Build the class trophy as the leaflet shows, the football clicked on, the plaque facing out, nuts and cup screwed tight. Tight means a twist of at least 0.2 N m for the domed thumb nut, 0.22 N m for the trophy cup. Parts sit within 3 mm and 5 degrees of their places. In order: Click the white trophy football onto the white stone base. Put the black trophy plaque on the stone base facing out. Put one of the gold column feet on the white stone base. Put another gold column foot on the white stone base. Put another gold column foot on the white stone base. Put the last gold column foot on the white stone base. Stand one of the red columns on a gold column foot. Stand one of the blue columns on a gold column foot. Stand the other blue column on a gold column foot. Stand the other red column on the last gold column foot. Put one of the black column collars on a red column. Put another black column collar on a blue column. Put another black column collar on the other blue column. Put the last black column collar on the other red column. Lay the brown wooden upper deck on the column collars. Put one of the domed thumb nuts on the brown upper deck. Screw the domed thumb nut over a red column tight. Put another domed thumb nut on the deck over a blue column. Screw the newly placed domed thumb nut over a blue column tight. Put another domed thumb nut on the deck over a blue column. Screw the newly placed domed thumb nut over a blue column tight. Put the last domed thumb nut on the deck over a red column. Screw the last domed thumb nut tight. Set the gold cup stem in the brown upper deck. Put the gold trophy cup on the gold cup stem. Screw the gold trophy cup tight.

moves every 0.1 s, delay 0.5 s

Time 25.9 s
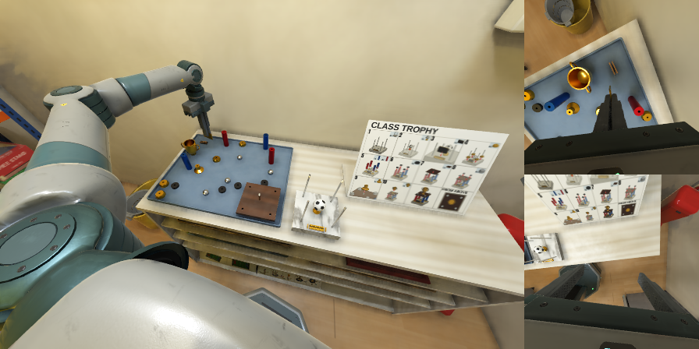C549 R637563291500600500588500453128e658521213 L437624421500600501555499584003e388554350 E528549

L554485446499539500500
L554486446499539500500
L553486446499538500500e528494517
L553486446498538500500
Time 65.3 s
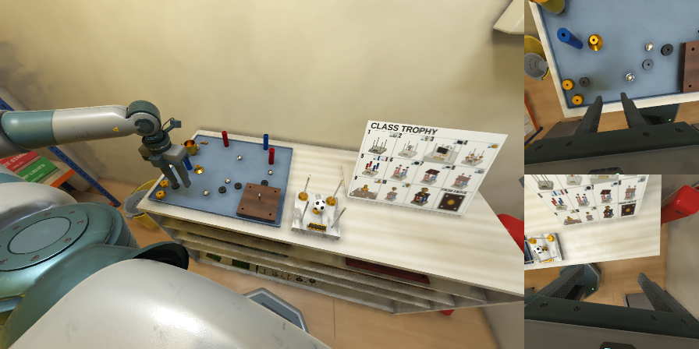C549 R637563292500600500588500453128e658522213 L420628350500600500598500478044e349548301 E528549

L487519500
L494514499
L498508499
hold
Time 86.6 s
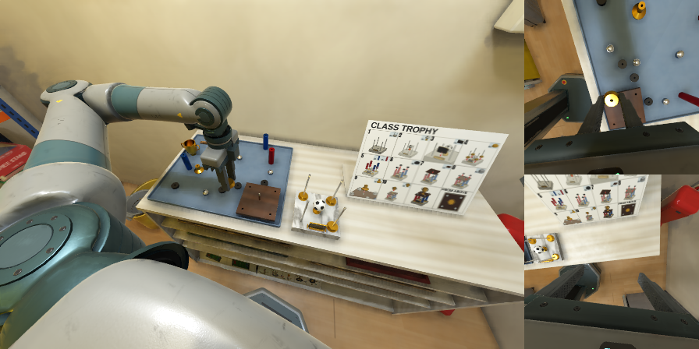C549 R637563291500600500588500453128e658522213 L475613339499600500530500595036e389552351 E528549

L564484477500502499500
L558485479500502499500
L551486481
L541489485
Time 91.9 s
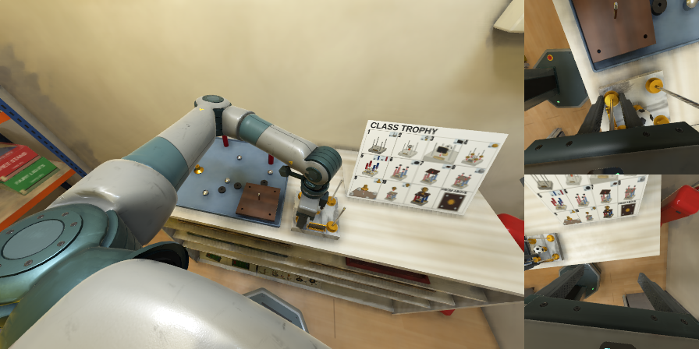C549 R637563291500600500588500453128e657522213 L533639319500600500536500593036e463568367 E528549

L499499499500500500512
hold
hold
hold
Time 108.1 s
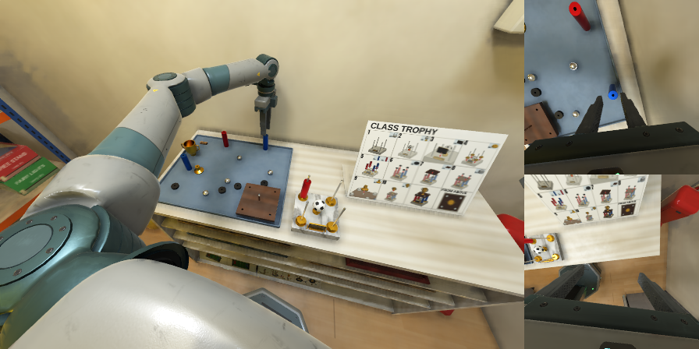C549 R637563291500600500588500453128e658522212 L504621424500600500536500593042e438553368 E528549

hold
hold
L500499499
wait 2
L500505499
L500513499
L500524500
L500532500
L500532500
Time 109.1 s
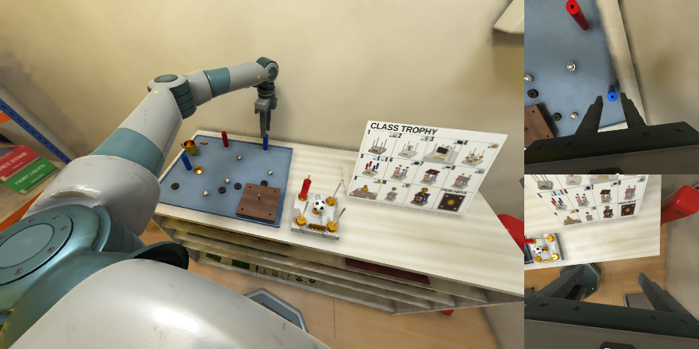C549 R637563291500600500588500453128e658522213 L504623424500600500536500593042e438554368 E528549

L500527500
L499517500
hold
L499502499
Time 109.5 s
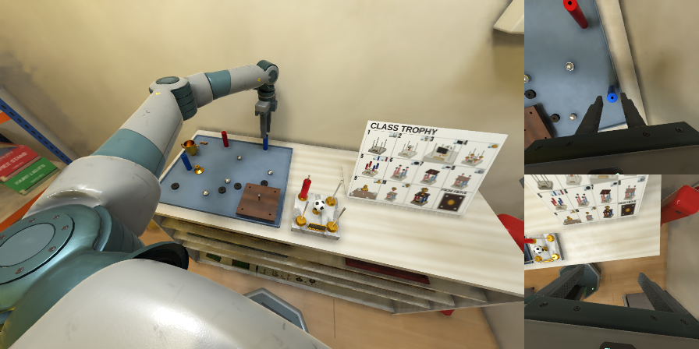C549 R637563291500600500588500453128e658522213 L504627424500600500536500593042e439556368 E528549

hold
L499499499500500500460
L499499499500500500460
L499499499500500500466
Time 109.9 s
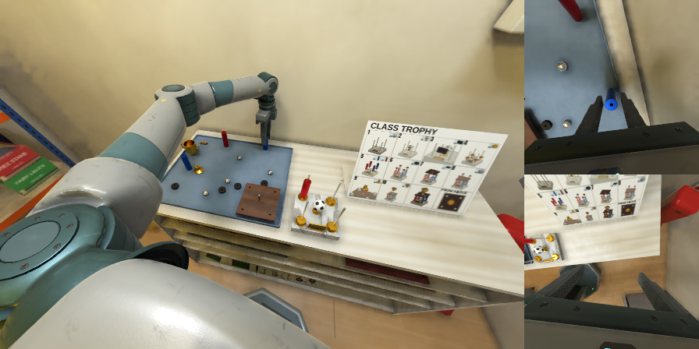C549 R637563291500600500588500453128e658522212 L504636424500600500536500593042e440561368 E528549

hold
hold
hold
L500493499
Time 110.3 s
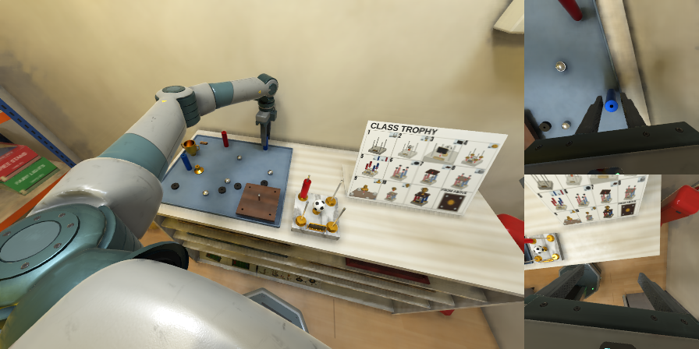C549 R637563291500600500588500453128e658522213 L504637424500600500536500593034e440561368 E528549

L500484499
L500469498
L502456494
L510452483
L519455469
L529463456
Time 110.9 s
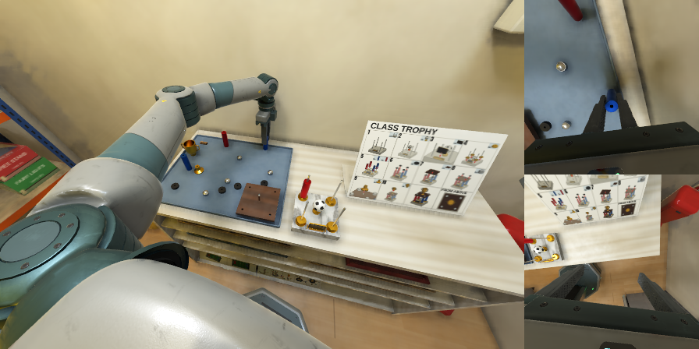C549 R637563291500600500588500453128e658522212 L504636424500600500536500593024e440561368 E528549

L534470447e507485501
L537474443e512487501
L538476441e516486501
L538476441e520488501
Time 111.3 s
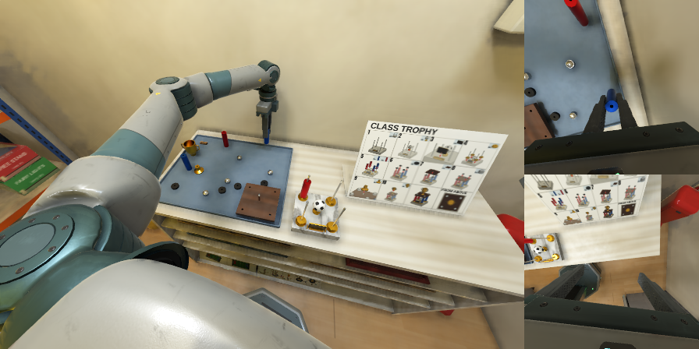C549 R637563291500600500588500453128e658522212 L506623422500600501536499593024e439556368 E528549

L538477441
L539476440
L539476441
L539477441
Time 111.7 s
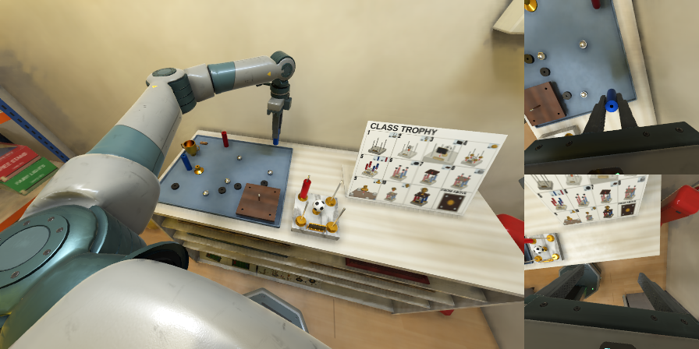C549 R637564291500600500588500453128e658522213 L517614406500600501536499593024e439551369 E528549

L538477441
L538477441
L538476441
L537477442
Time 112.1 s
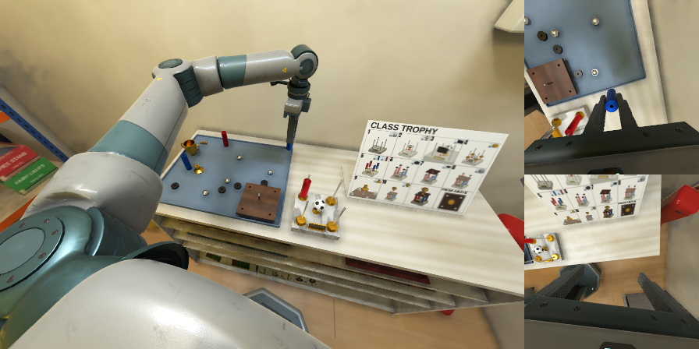C549 R637563291500600500588500453128e658521213 L530606387500600501536499593024e445546369 E528549

L536478445
L532481449
L529483455
L523487463
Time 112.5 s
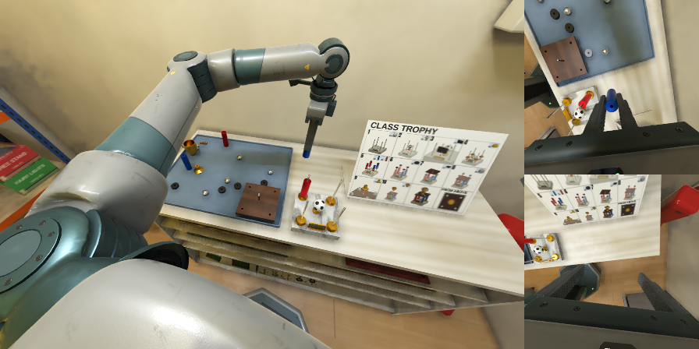C549 R637563291500600500588500453128e657521213 L542599368500600501536500593024e456542368 E528549

L518491470
L513495478
L508496485
L504498491
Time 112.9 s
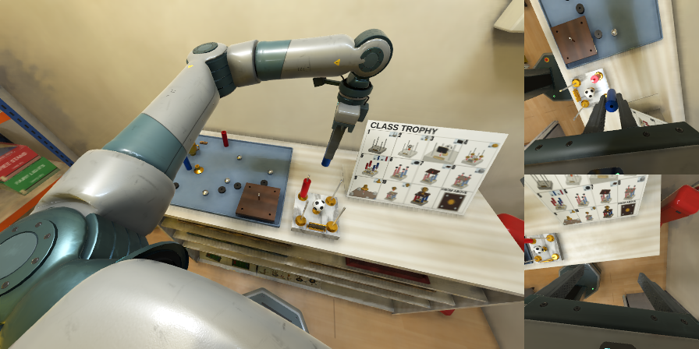C549 R637563291500600500588500453128e657521213 L554592351500600501536500593024e470537366 E528549

hold
hold
L499499499
hold
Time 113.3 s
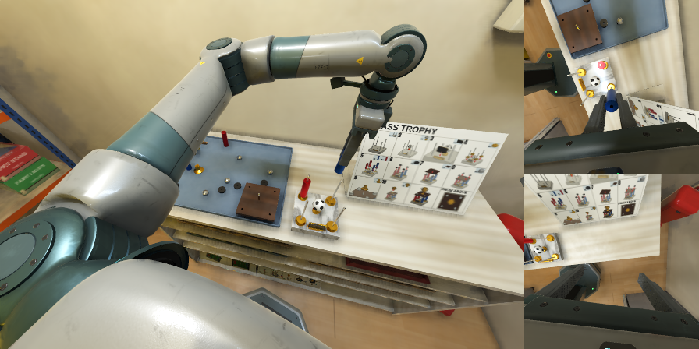C549 R637563291500600500588500453128e657521213 L560589342500600500536500593024e478535364 E528549

hold
hold
hold
hold
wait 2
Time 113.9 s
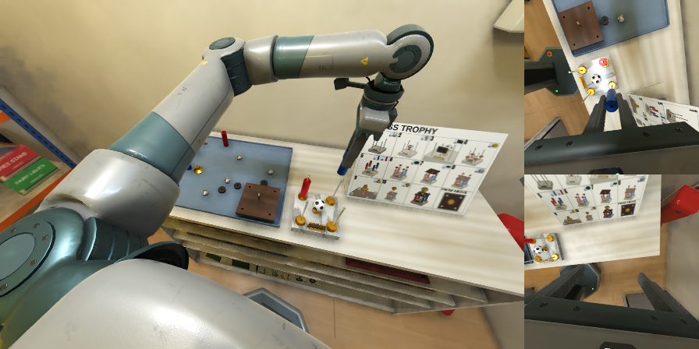C549 R637563291500600500588500453128e657521213 L561589340500600500536500593024e480534363 E528549

L498499500
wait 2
L501504498
L504509497
L506514496
L507516497
L504515498
L501514499
L499512499
L499512499
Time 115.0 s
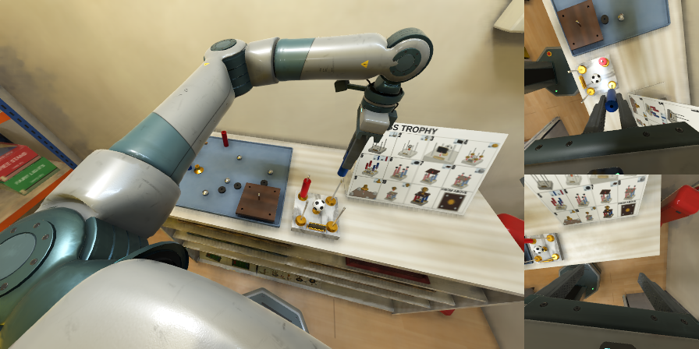C549 R637563291500600500588500453128e657521213 L562591340500600500536500593024e481535363 E528549

L499511499
L499511500
hold
L498503499
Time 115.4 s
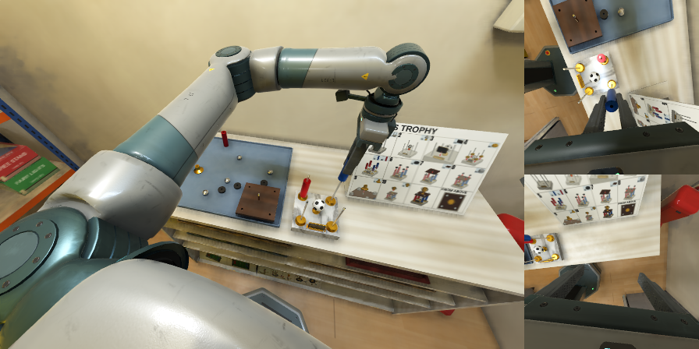C549 R637563291500600500588500453128e657521213 L564596339500600500536500593024e483538363 E528549

hold
hold
hold
L499503499
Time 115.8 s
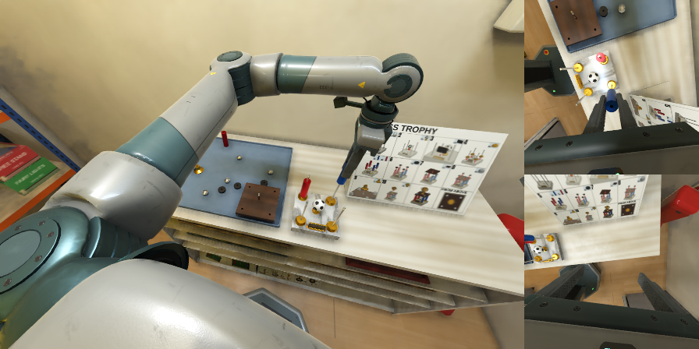C549 R637563291500600500588500453128e657521213 L564599339500600500536500593024e483540363 E528549

L500502498
hold
L501502497
L500503498
L498503500
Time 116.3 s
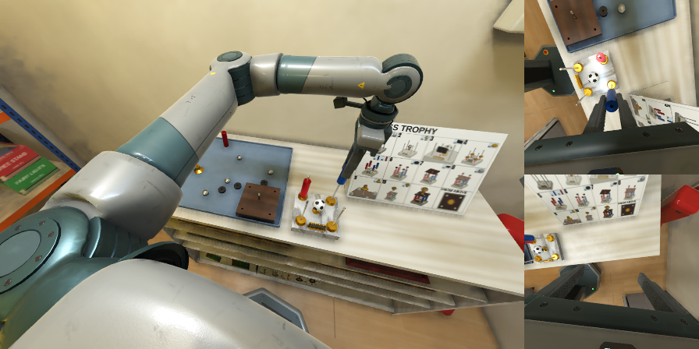C549 R637563291500600500588500453128e657521213 L564599340500600500536500593024e483540363 E528549

hold
hold
hold
hold
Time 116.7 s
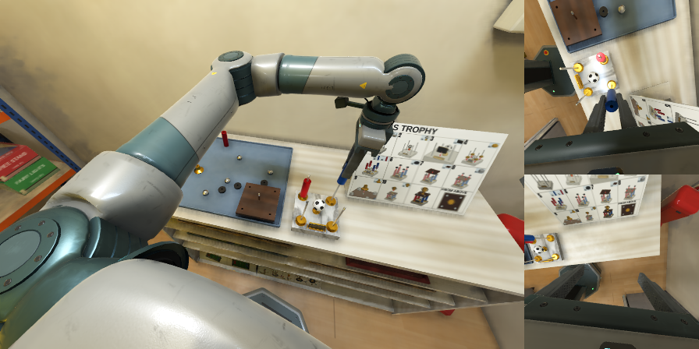C549 R637563291500600500588500453128e657521213 L565600339500600500536500593024e483540363 E528549

hold
L498504500
L498510500e499505501
L498523500e500511501
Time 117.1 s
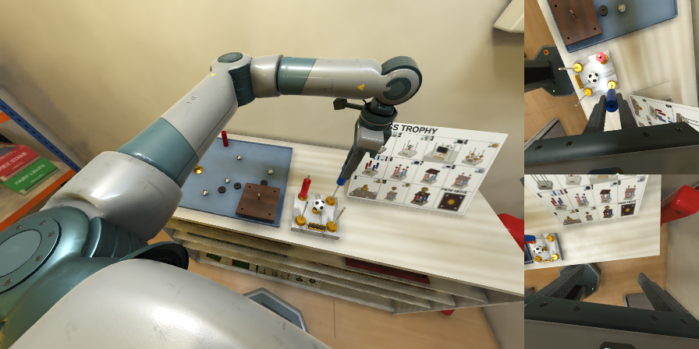C549 R637563291500600500588500453128e657521213 L564600339500600500536500593024e483541363 E528549

L499535500
L499546500
L499549500
L498545500
L498537499
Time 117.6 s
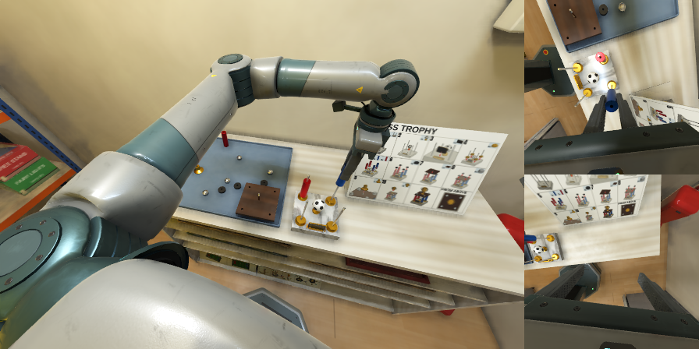C549 R637563291500600500588500453128e657522213 L564603339500600500536500593024e482542363 E528549

L498526499
L498517499
L499509500
hold
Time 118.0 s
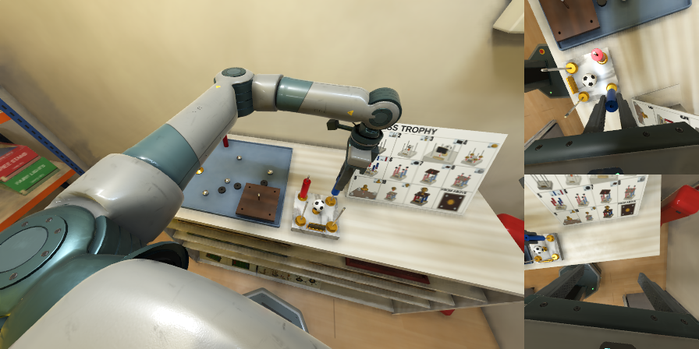C549 R637564291500600500588500453128e657522213 L564617339500600500536500593024e483549364 E528549

hold
hold
L498500500500500500514
L498500500500500500512
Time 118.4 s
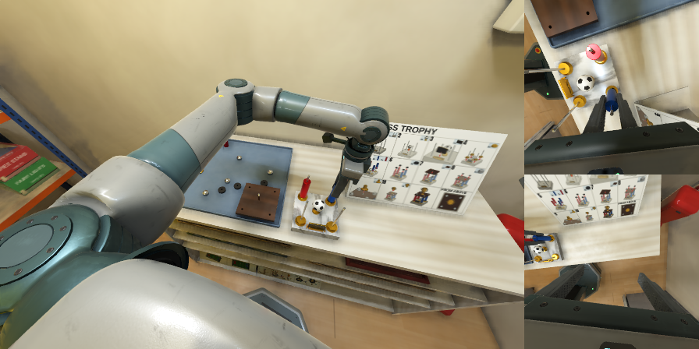C549 R637563291500600500588500453128e657521213 L564626339500600500536500593024e482555364 E528549

hold
L499499499
hold
hold
hold
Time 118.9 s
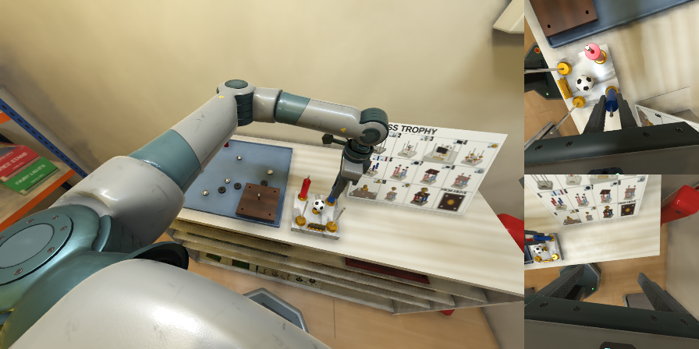C549 R637563291500600500588500453128e657521213 L564626339500600500536500593029e482556364 E528549

L499492500
L499484500
L499468500
L497454500
L489445502
L478445506
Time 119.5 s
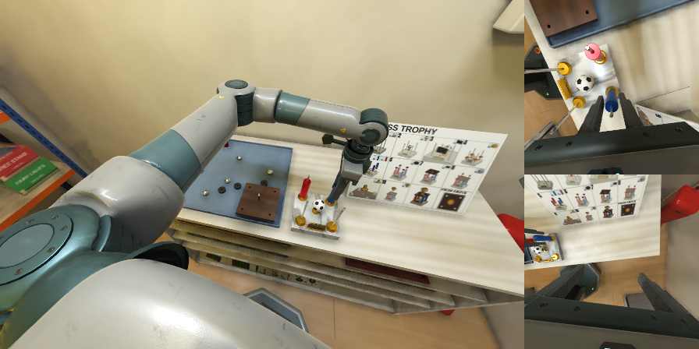C549 R637563291500600500588500453128e657522213 L564627339500600500536500593036e482556363 E528549

L460459512
L446476517
L434490521
L430498522500500500506
